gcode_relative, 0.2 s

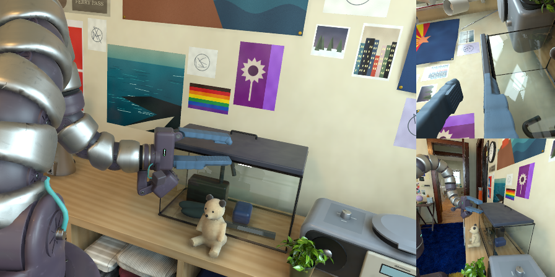R 562 -136 246, 52 -85 0, -1 -1 -100, 40. Camera -211 -338 557, 90 30 -31, 34 -93 10

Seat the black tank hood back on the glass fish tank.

G91 G1 X7.0 Y-0.8 Z-0.3
